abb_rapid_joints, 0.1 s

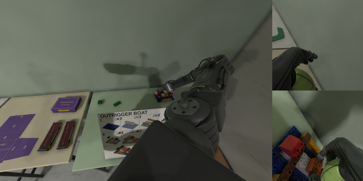R joints 56 93 -111 88 17 -36 91, 246 -696 43, -24 -30 -92, 77 -64 1, 15, tips 16 25 124, 16 66 125, 7 45 63, -10 43 56, -22 42 50. L joints 60 27 -10 108 47 -86 86, 576 162 556, 41 -84 -37, -89 -45 4, 96, tips 15 12 123, 21 -106 124, 4 -106 125, -13 -107 122, -28 -104 102. Torso joints 459. Base. Head -50 46. Camera 74 -64 689, 45 -53 -72, -76 -64 0
T_ROB_R: MoveAbsJ [55.9,93.0,-111.5,88.2,17.3,-36.1,91.1], vmax, fine, tool0;
T_ROB_R: g_MoveTo 15.3;
T_ROB_R: Set_thumb [15.7,25.2,124.4];
T_ROB_R: Set_index [16.2,65.8,125.2];
T_ROB_R: Set_middle [6.6,45.2,63.0];
T_ROB_R: Set_ring [-10.1,43.2,55.7];
T_ROB_R: Set_little [-22.0,41.8,50.4];
T_ROB_L: MoveAbsJ [60.5,27.3,-9.9,108.1,47.2,-85.7,86.3], vmax, fine, tool0;
T_ROB_L: g_MoveTo 96.0;
T_ROB_L: Set_thumb [15.0,12.0,123.1];
T_ROB_L: Set_index [21.1,-105.7,124.2];
T_ROB_L: Set_middle [4.0,-106.2,125.3];
T_ROB_L: Set_ring [-12.6,-106.9,121.5];
T_ROB_L: Set_little [-28.2,-104.4,102.2];
Set_torso [458.5];
Set_base [0.0,0.0,0.0];
Set_head [-49.8,45.9];

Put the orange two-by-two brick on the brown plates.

T_ROB_R: MoveAbsJ [56.0,92.8,-111.3,87.7,17.8,-35.9,90.5], vmax, fine, tool0;
T_ROB_R: g_MoveTo 0.0;
T_ROB_R: Set_thumb [19.2,48.3,117.3];
T_ROB_R: Set_index [18.9,44.2,117.8];
T_ROB_R: Set_middle [6.6,44.5,62.6];
T_ROB_R: Set_ring [-10.4,42.6,55.9];
T_ROB_R: Set_little [-21.4,41.3,51.3];
T_ROB_L: MoveAbsJ [60.4,27.3,-9.8,108.1,47.2,-85.7,86.4], vmax, fine, tool0;
